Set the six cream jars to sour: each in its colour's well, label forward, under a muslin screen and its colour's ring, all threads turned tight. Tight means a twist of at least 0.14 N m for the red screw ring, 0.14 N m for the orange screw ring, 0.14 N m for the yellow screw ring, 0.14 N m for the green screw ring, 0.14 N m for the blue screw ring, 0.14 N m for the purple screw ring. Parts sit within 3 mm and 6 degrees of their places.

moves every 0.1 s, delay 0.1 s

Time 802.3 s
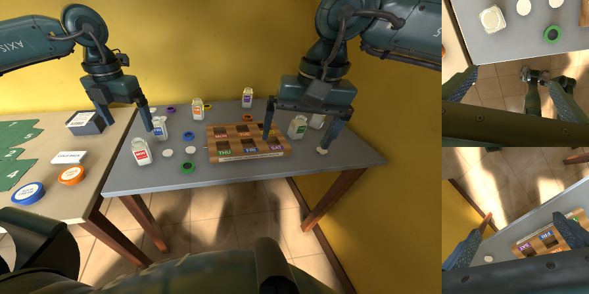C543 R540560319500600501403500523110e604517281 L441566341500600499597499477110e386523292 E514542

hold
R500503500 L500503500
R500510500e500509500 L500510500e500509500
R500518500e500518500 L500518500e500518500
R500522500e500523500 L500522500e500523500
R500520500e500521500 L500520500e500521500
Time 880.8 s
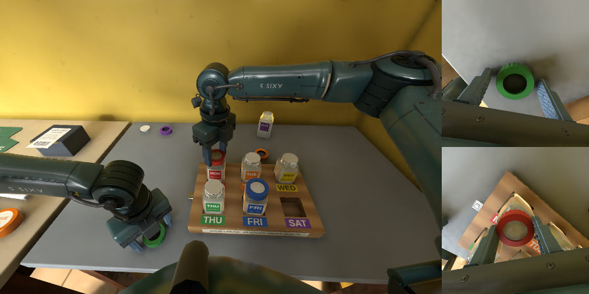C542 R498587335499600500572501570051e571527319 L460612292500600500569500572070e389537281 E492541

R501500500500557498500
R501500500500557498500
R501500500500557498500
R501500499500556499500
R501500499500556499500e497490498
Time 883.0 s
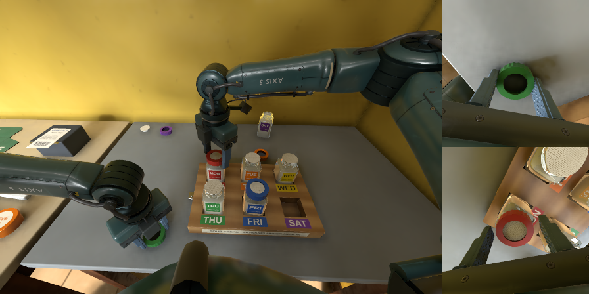C542 R498586335500600500567500426070e570520317 L461611292500600500567500574051e389536281 E492541

R530483520500467500500 L521461509500466499500e517475511
R543499530499462500500 L531459514500461500500
R548513534499460500500 L537458517500460500500
R548523534500460500500 L539459518500460499500
R547527533501460500500 L540461519500460499500
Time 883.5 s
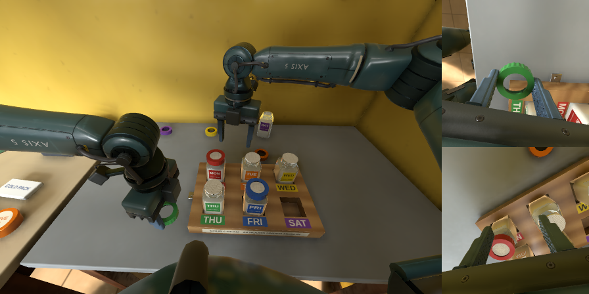C542 R514580346500600499597500475070e582523315 L473591298500600500513500599051e399524288 E492541

R545528530500460500500 L541465519500460499500
R541528528500460500500e515515496 L540471518501460500500e541475510
R534527523500462500500 L534484515501462500500e536480507
R524524517501467500500 L525502511501467499500
R514518510501477500500 L514510508500476499500
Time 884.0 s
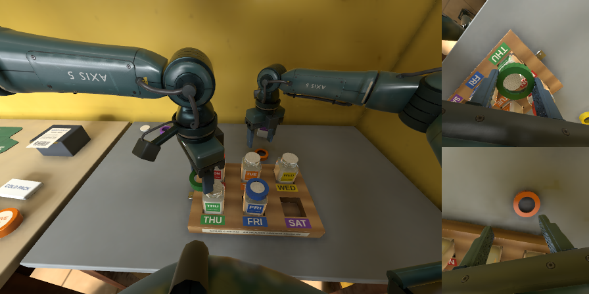C542 R536595362500600499590501544070e592532313 L493575307499600500445500583051e419512295 E492541

R505509504500489500500 L505507504
R501502501500497500500
L500500499501500500500
hold
L500500500500500500500
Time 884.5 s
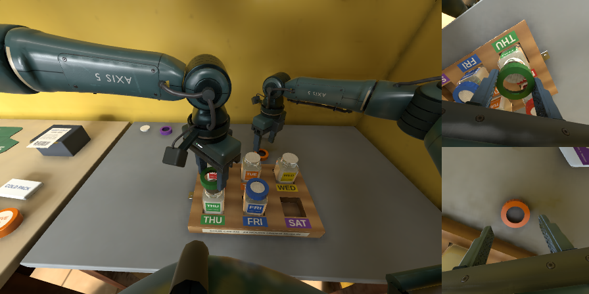C542 R540600365500600500578500562070e593535313 L497577309500600500428500570051e423512296 E492541

R500509500 L501504500
R499525501 L502512500499500500500
R499533502 L502516500499500501500
R499527502 L501512501
R500516500 L501506500500489500500
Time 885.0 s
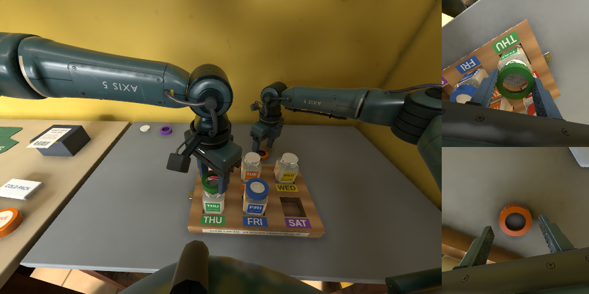C542 R539608365500600500578500562070e592539313 L497581309500600499428500570051e425514297 E492541

R500507500 L500503500500470499500
R500502500 L500502500500456500500
L500501500500451500500
L501500499500450500500e504486495
L500500500500450500500
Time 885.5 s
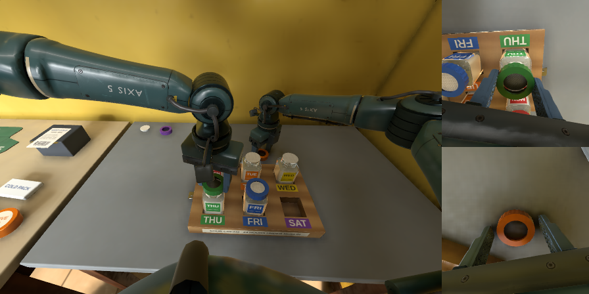C542 R539612365500600500578500562070e591541314 L498583309500600499402500522051e426512296 E492541

L500501500500450500500
L500501500500450499500
L500501500500449499500
L500501500500449500500e507484493
L500502500500450500500
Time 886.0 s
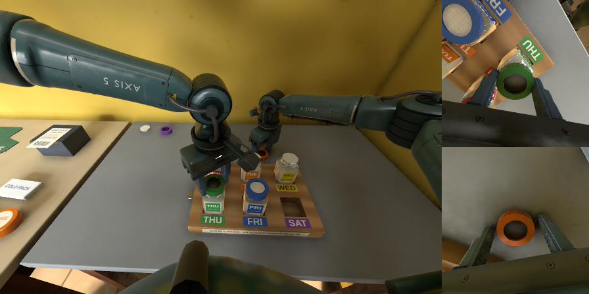C542 R539612365500600500578500562070e591541314 L498584309501600499423500436051e427505294 E492541

L500501500500450500500
L500501500500461500500
L500501500500480500500
hold
hold
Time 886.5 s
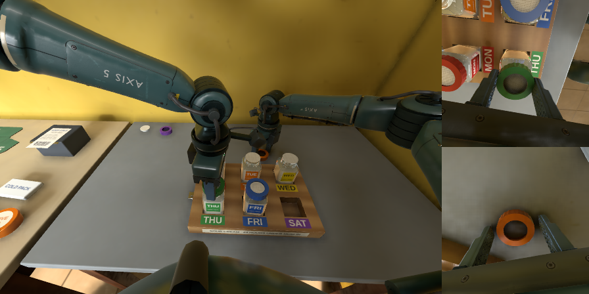C542 R539612365500600500578500562070e591541314 L498585309501600500485500401051e431499291 E492541

hold
L501501500
L501502500500504500500
L500502500500523500500
L500502500500543500500
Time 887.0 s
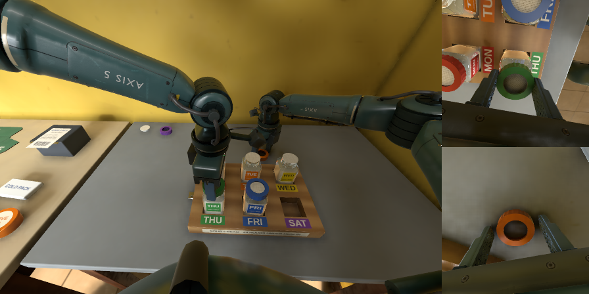C542 R539612365500600500578500562070e591541314 L498585309501600499484500401051e431499291 E492541

L500502500500554500500
L500502500500556500500
L500502500500556500500
L501502500500557500500
L501501500500557500500
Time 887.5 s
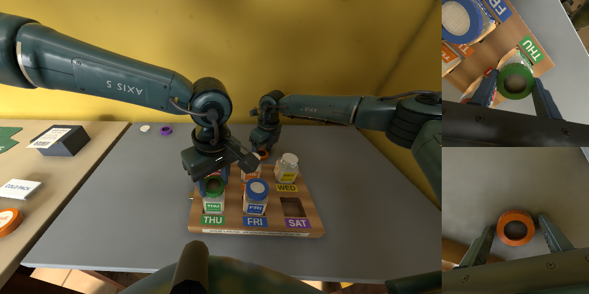C542 R539612365500600500578500562070e591541314 L497585309500600499413500451051e427507295 E492541

L501501500500557500500
L500502500500556499500
L500502500500556499500e497510503
L501501500500557500500
L501501500500557500500
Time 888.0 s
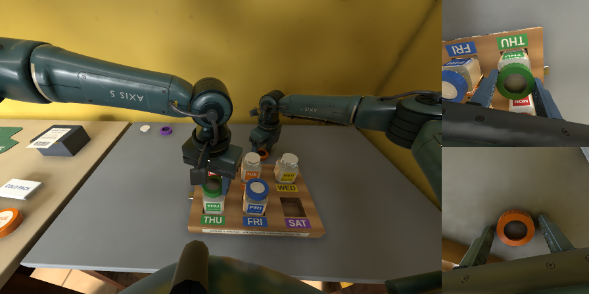C542 R539612365500600500578500562070e591541314 L497585309500600499412500548051e425514297 E492541

L501501500500557500500
L501502500500557499500
L501502500500556499500
L501502500500557500500
L501502500500557500500
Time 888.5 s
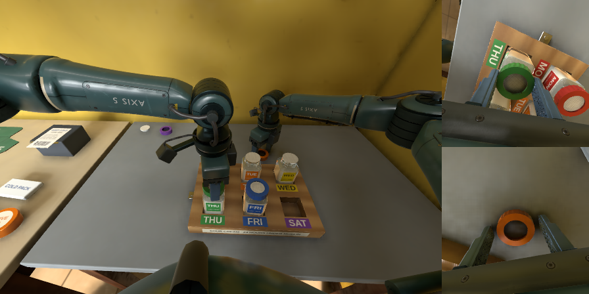C542 R539612365500600500578500562070e591541314 L497585309499600500495500600051e424520299 E492541

L501502500500557500500
L501502500500556500500e497506501
L501502500500556500500
L501502500500557500500
L501502500500557500500
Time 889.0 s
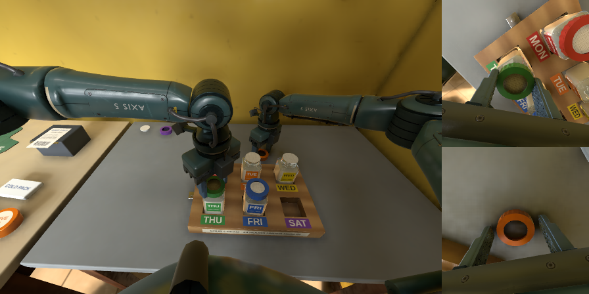C542 R539612365500600500578500562070e591541314 L497586310499600501582500558051e424524300 E492541

L501502500500557500500
L501502500500557500500
L501502500500556500500
L501502500500557500500
L501502500500557500500
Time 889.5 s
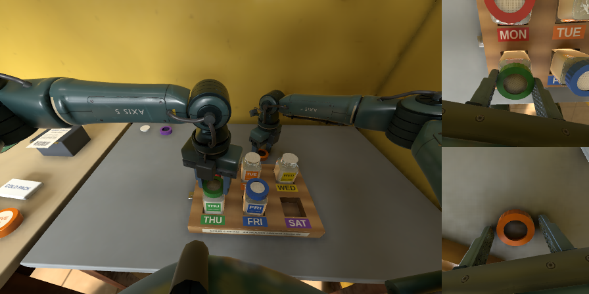C542 R539612365500600500578500562070e591541314 L498586310501600501592500461051e423529301 E492541

L501502500500553500500e498503500
L501501500500534500500
hold
L501501500500503500500
hold
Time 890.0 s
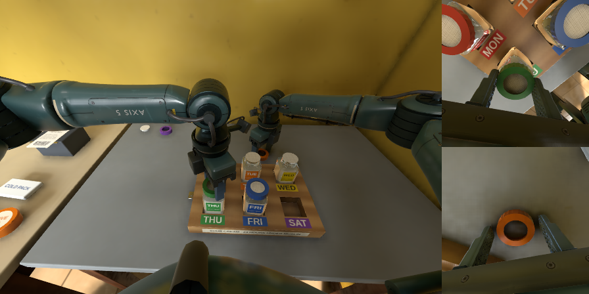C542 R539612365500600500578500562070e591541314 L498586309501600500545499411051e423530301 E492541

hold
L500501500500500499514
hold
hold
hold
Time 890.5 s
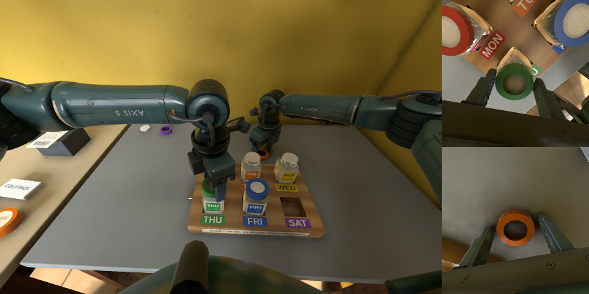C542 R539612365500600500578500562070e591541314 L498586309502600500544499410062e422530301 E492541

L500500500500496500500
L500500500500478500500
L500500500500459500500
L500500500500449500500
L500500500500446500500
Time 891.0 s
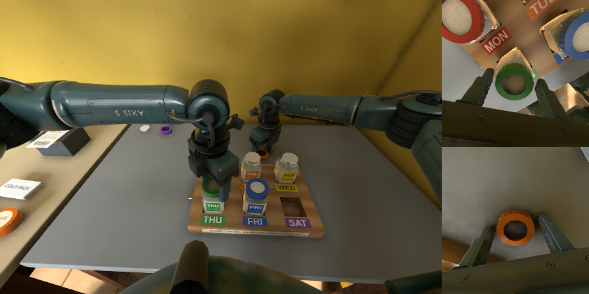C542 R539612365500600500578500562070e591541314 L498586309502600500569499428065e422530301 E492541

L500500500500446500500
L500500500500446500500
L500500500500446500500e501491499
L500500500500446500500
L500500500500446500500
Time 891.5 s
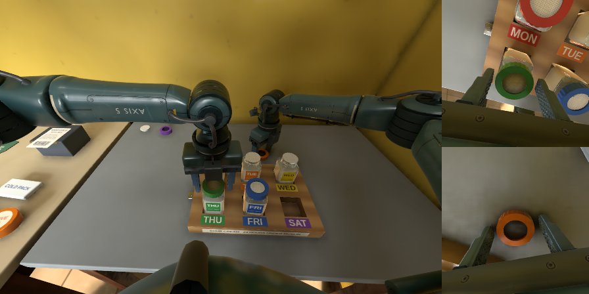C542 R539612365500600500578500562070e591541314 L498586309500600501599500517065e423527300 E492541

L499500500500447499500
L499500500500446499500e501492498
L499500500500446500500
L500500500500446500500
L501500500500446500500
